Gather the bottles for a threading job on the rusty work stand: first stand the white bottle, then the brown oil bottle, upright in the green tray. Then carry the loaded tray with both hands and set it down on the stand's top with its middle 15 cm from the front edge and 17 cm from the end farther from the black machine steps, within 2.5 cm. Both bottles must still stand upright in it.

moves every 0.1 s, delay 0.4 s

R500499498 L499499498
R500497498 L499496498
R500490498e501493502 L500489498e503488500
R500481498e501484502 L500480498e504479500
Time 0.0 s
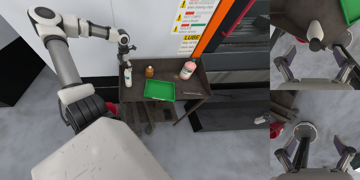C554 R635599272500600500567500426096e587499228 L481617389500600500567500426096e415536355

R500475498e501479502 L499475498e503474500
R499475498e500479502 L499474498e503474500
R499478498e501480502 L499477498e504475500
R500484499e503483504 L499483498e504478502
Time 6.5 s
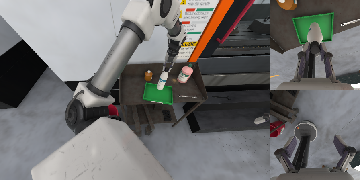C554 R634599272500600500567500426096e585498228 L559616382499600499593501464027e511517336

hold
hold
hold
hold
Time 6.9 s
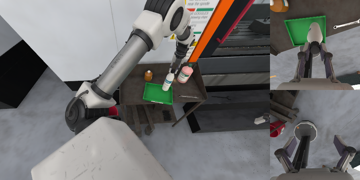C554 R634599272500600500567500426096e585498228 L568618381500600500594500465027e517523334

L498497499
L497497500
hold
hold
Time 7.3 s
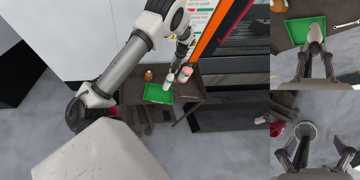C554 R634599272500600500567500426096e585498228 L569618381500600500594500465027e518523334

hold
L499502498
L499509498
L499515498
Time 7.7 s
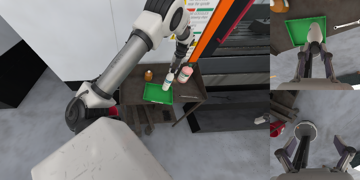C554 R634599272500600500567500426096e585498227 L568618381500600500594500465027e518523335

L499517499
L499515499
L498509499
L498501498
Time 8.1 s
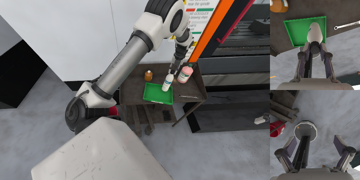C554 R634599272500600500567500426096e585498228 L568621381500600500594500465027e518524335

L498500497500500500532
hold
hold
hold
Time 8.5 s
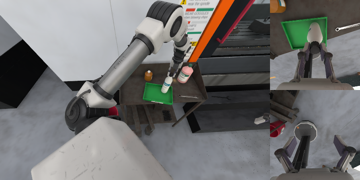C554 R634599272500600500567500426096e585498227 L568628382500600500594500465027e520528337

L500499500
L499494500
L498487499
L496480501
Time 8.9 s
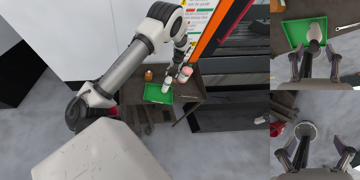C554 R634599272500600500567500426096e586498228 L568628382500600500594500465059e520528337

L493478505501500500512
L485484516504499499500
L477495526507497498521
L471506533508497498500
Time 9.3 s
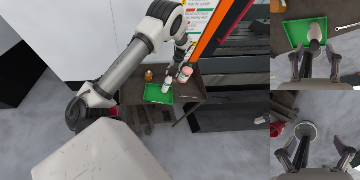C554 R634599272500600500567500426096e586498228 L568625382500600500594500465060e519527337

L468514537508497498505
L468521537509496498500
L469527535510496497503
L471530533510496497500
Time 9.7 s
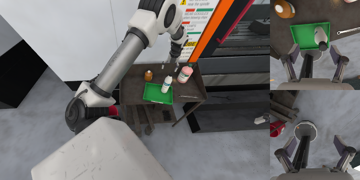C554 R634599272500600500567500426096e586498228 L562620390502600507595500468081e514523339

L471531532510496498506
L473531530511496498500
L475531528511496497500
L478532525508497498500
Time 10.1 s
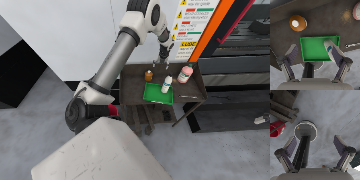C554 R634599272500600500567500426096e586498228 L549630405505598519596500472090e505526348

L481531520
L487524512
L492516506
L497507501
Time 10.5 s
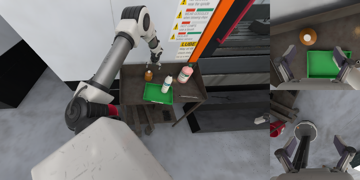C554 R634599272500600500567500426096e586498228 L538643418507595532598500478096e499534357

hold
hold
hold
hold
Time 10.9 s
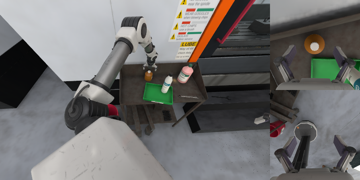C554 R634599272500600500567500426096e586498227 L534652424507594533598500478096e497543361

hold
L500499498
hold
hold
hold
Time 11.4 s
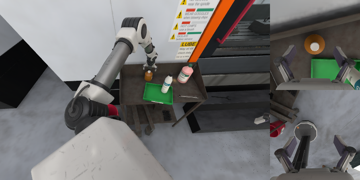C554 R634599272500600500567500426096e586498228 L534653424507594534598500478096e497544362

L499504498
L499512498
L499523498
L500531498
L500532498
L499528498
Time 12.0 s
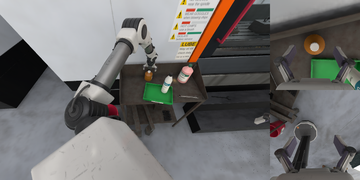C554 R634599272500600500567500426096e586498228 L534655424507594534598500478096e497545362

L499518498
L499511497
L499504498
hold
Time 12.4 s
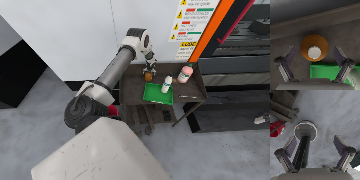C554 R634599272500600500567500426096e586498228 L534667424507594533598501478096e501554363

hold
L500499498500500500468
hold
hold
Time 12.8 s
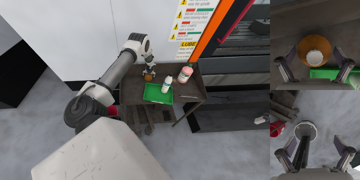C554 R634599272500600500567500426096e586498228 L534672424507594534598500478096e502560363

L499498497
L499498497
L499493497
L500486497
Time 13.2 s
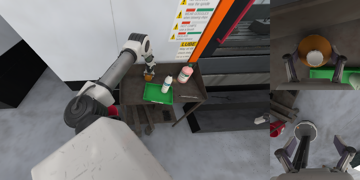C554 R634599272500600500567500426096e586498228 L534672424507594533598500479073e502560363

L501473493
L502465485
L504467471
L507475459
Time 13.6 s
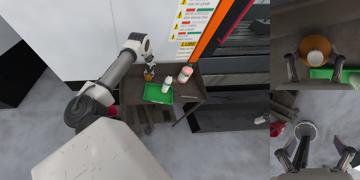C554 R634599272500600500567500426096e586498227 L534671423507594533598500478072e502559363

L509486451
L510494447
L510498444
L510499444
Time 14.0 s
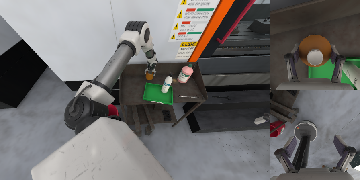C554 R634599271500600500567500426096e586498227 L535661418507594534598500478072e501547361

L509500443
L508501444
L508504448
L506506455
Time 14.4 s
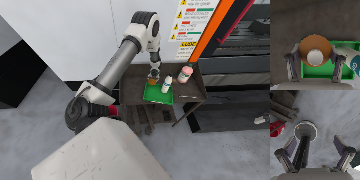C554 R634599272500600500567500426096e586498228 L539658398507594534598500479072e507537353

L504506468
L502504479
L499502489
L498500495
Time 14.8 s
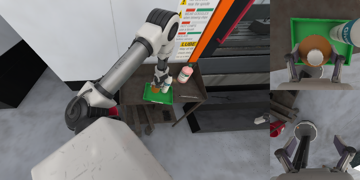C554 R634599272500600500567500426096e586498228 L545659375507594534598501479072e520533341

hold
hold
hold
hold
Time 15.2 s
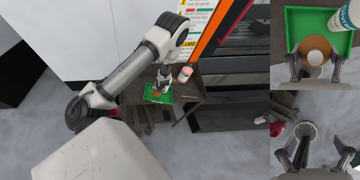C554 R634599272500600500567500426096e586498228 L546661368507594534598500478072e526534334

hold
L497499498
hold
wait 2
R497502500500501502500 L498503498
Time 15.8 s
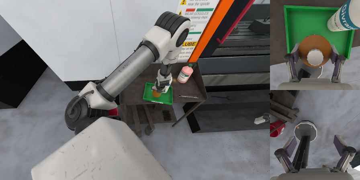C554 R634599272500600500567500426096e586498228 L546661368507594534598500478072e526534334

R495505503501503504497 L498510498
R491510508501507507500 L498517498
R488514512502509510495 L498520498
R486517515502511513500 L499516498
R485519515502512515500 L499510498
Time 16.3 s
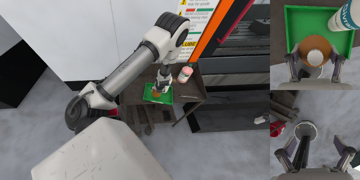C554 R634599272499600500567501426096e586499228 L545662368507594534598500478072e527535334

R484520515502513515500 L498503498
R484519515503513515495 L498500498500500500524
R483519516503513515500 L498500498
R484519517503513515500
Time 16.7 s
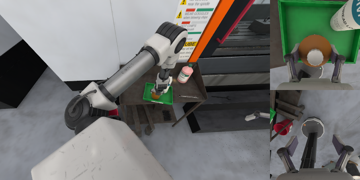C554 R630604276488599502559509419091e590503232 L545669368507594534598500479072e529542336

R484520517502513515500 L498497499
R485520517503513515496 L499494499
R484519517503513515500 L499488499
R484519516503513515500 L498482498
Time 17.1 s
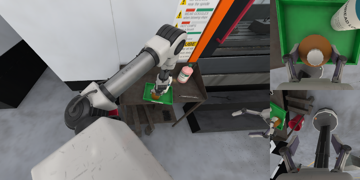C554 R623613284466594510537523410086e596512237 L545671368507594534598501478084e529543337

R485517514503513515497 L497475498
R487516513503513515495 L498470498
R488514513502513515500 L497471498
R488514513502513514497 L494476500500500500493
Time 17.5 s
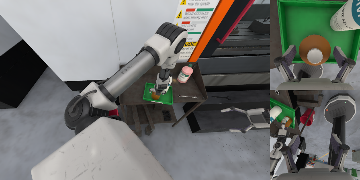C554 R617622292449584520513531406082e601522242 L546669368507594534598501478096e528541336

R488515513503513515500 L489483503498500500500
R488515514503513515500 L484489505495500501481
R488515514502513515500 L477495508493500502500
R488515514502513514495 L471499512491500502482
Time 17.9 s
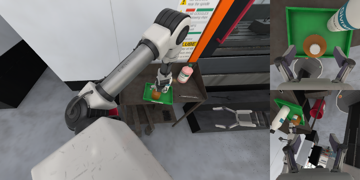C554 R611629298438571533489534407077e606531245 L545657368507594534598500478096e525531333

R487518515503513514500 L467501513490500502500
R484522518503513514497 L466502514489500503484
R480529523502512514500 L471505513489500503500
R477535528502512514497 L478510512489500503494
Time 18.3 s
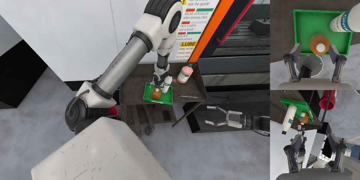C554 R607636305431555547465531412074e609542248 L540652371506596528598500478075e516525339

R476539530502513514500 L485515513489500503500
R477540530502513514496 L491519514489500503496
R477540530502513514500 L497522513489500503500
R478539528503513513497 L501522511489500503497
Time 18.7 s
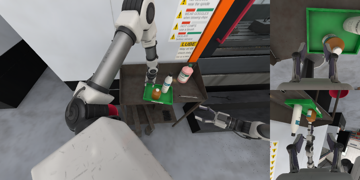C554 R601645313431539561444524421066e610555253 L527653377503599512598500479048e499526352

R480536525502512513500 L503519508491501502500
R483529521502511512500 L502514506493501501500
R487520515502509508500 L501509504496500501500
R491513508501506505500 L500505502498500500500
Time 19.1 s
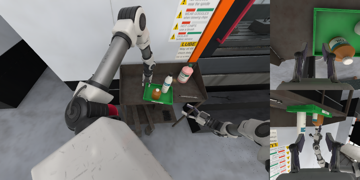C554 R592660324435526572429514431059e604578260 L523660382499600498598500479040e495537360

R496505503 L500502499499500500500
hold
hold
hold
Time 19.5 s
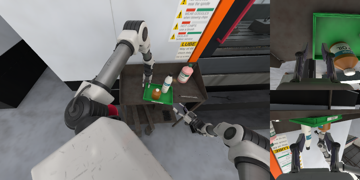C554 R584675336445512582417501444055e596597262 L524668386496599484598500478036e498547362

hold
hold
L500498500
R500498497
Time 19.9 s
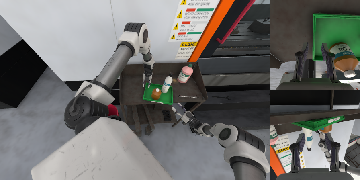C554 R583677337446511584416500446055e595599262 L524669387496598483598500478036e499549362

hold
R500499498
hold
R499499499500500500497 L500499498
R497500501500500500497 L500504498
R495502504 L499510498
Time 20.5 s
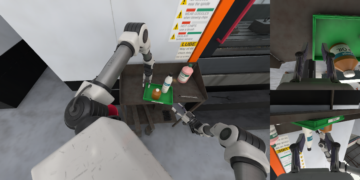C554 R583676337446511584416500446055e595599262 L524669387496598483598500478036e499549362

R493504509 L499518499
R491505513 L500521499501500500493
R490504514 L500518498
R491503511 L500511498500500500467
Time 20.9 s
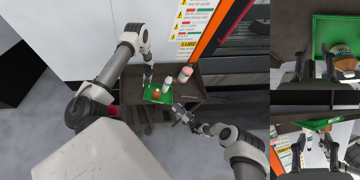C554 R583677337446511584416500446052e595599262 L525669387496598483598500478036e499549362

R493501508 L499505498
R494500506 L499501498
hold
R499498500
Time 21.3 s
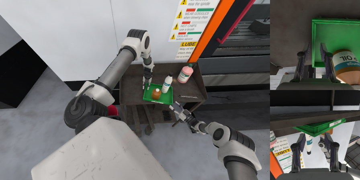C554 R579679342446511583416500446052e591604263 L524678387496598483598501478030e502556363

hold
R499499498500501500469
R499499498
hold
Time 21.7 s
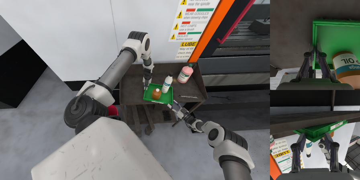C554 R577680346446511584416500446052e589606263 L524679387496598483598500478003e502558363

hold
hold
hold
hold
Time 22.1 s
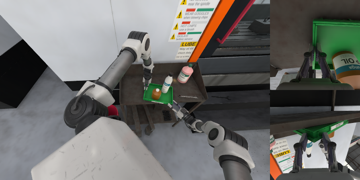C554 R577680346447511584415500447037e589606263 L524679387496598483598500478003e502558363

R496498501500499500495
R496497501 L501497497
R496494501 L501494497
R496488501501499500500 L501489497
R495481501501498500500 L499482497501500499500
R493480502 L497480496502499499500
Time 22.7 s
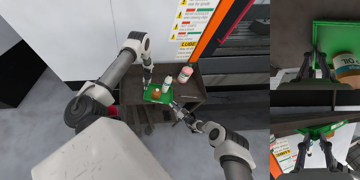C554 R578680345447511584415500447026e589606263 L524679387496598483598501479003e502558363

R491483501502497500500 L496484495502499499500
R492489501 L497490496
hold
hold
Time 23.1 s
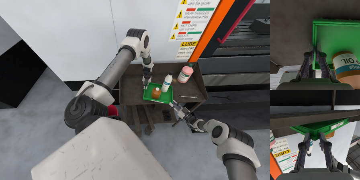C554 R578676345447512584416499446025e589601264 L523676386495598482598501480003e500555362

hold
L502495497
R493495501 L499495496502500498500
R490495502501498500500 L495495496502499498500
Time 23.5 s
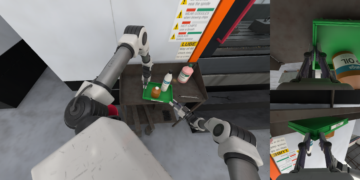C554 R577674345445512583416499445025e590598265 L521673386495598481598501481003e498552363

R485495504501496500500 L487496494502497499500
R479496506501493500500 L478496493502495499500
R472496508501492500500 L470496491502494499500
R468495509502491500500 L464495490502492499500
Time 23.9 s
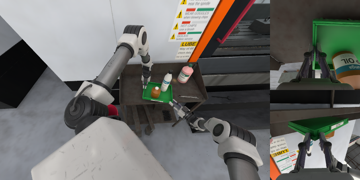C554 R576674345445512583417500445025e589598265 L520673386496598482598501482003e497552363

R467495510502490500500 L463495489501491499500
R469495510501490500500 L465495488501491499500
R471498508501491500500 L469498489501493499500
R472503506501493501500 L474503491501495499500
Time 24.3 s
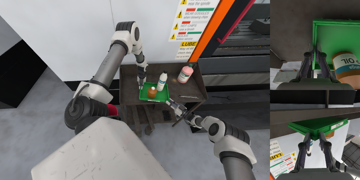C554 R569674348438512578422499438025e586599267 L510673384497598482599501490003e489549366

R474508504501496501500 L479507494501497499500
R480508502501498500500 L485508496502498499500
R485506500501498500500 L492506497
R491505499 L498504497
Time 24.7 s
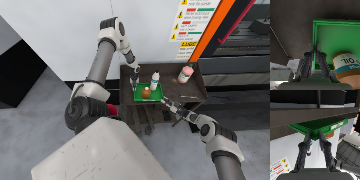C554 R558674352429512569430499428024e581605267 L496674380500598482600501502003e472547369

R493503498 L501502496
hold
R493499499500499500527
hold
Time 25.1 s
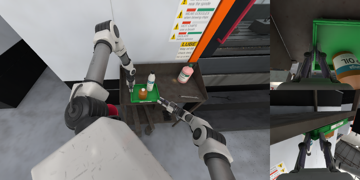C554 R553679353427511567432500426024e577613266 L490679380500599483600500505003e466551371

hold
hold
hold
hold
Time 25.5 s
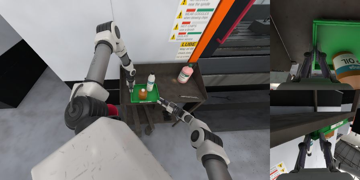C554 R553680354427511567432500426030e576617265 L490679381500599484600501505003e467552372

R502496496 L498499498
R505494493 L495499500
R511491488 L489499505
R517486482 L482499510
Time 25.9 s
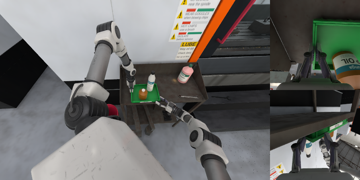C554 R552680354426511567433500426051e575618265 L490679380501599484600500505003e467552372

R521479477500500501511 L478500514
R526473473 L477500515
R527471474501499500525 L480500512
R523473478 L486500508
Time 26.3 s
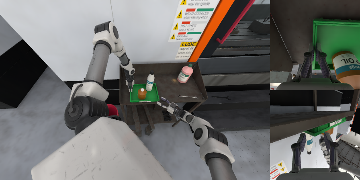C554 R555678351427511567432500426051e577612266 L487679382501599483600500504003e464552372

R517478483500499500506 L492500504
R511484488
R506491493
hold
